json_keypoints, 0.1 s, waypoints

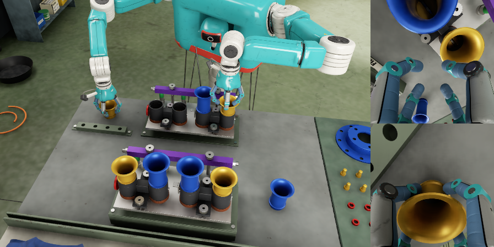R 543 -205 29, 1 0 -100, -87 -49 -1, 45, tips 0 -29 122, 29 0 122, 0 29 122, -29 0 122. L 401 253 213, -1 0 -100, -84 -54 1, 40, tips 0 27 123, 26 0 123, 0 -26 123, -27 0 123. Base. Camera 1160 652 916, -58 -43 -69, -60 80 0
{"right": {"points": [542.0, -205.7, 149.2, 571.6, -189.6, 29.6, 515.2, -221.0, 28.8], "thumb": [0.0, -28.8, 121.9], "index": [28.9, 0.0, 122.2], "middle": [0.0, 29.2, 122.1], "ring": [-29.2, 0.0, 122.5]}, "left": {"points": [401.4, 253.0, 332.9, 375.3, 237.1, 213.1, 425.7, 269.2, 212.8], "thumb": [0.0, 26.9, 123.5], "index": [26.1, 0.0, 122.7], "middle": [0.0, -26.3, 123.3], "ring": [-26.5, 0.0, 123.2]}, "base": [0.0, 0.0, 0.000]}

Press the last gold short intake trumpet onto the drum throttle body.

{"right": {"points": [542.1, -205.0, 149.6, 565.0, -192.6, 29.9, 521.4, -216.3, 29.4], "thumb": [0.0, 6.2, 99.7], "index": [-17.8, 0.0, 85.1], "middle": [0.0, -17.5, 85.4], "ring": [18.1, 0.0, 85.0]}, "left": {"points": [401.5, 253.0, 332.9, 376.0, 237.5, 213.1, 425.2, 268.9, 212.8], "index": [26.9, 0.0, 122.5], "middle": [0.0, -26.2, 122.3], "ring": [-26.2, 0.0, 122.7]}}
